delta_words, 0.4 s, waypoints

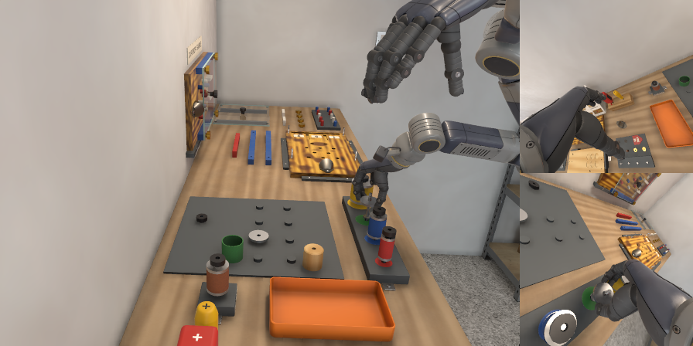R 292 494 963, 0 100 0, -53 0 85, 40, tips 15 19 125, 24 74 125, 6 74 125, -10 41 59, -22 41 53. L 193 115 525, 0 100 0, 97 0 24, 96, tips 15 12 123, 21 -106 124, 4 -106 125, -13 -107 122, -28 -104 102. Base. Camera 574, 1 41 91, 100 -4 0

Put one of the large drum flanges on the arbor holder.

R down 37 tipaway 0 close 14t500506499i500498499m500497499r500500500l501500502 L right 0 tipaway 0 B499500500
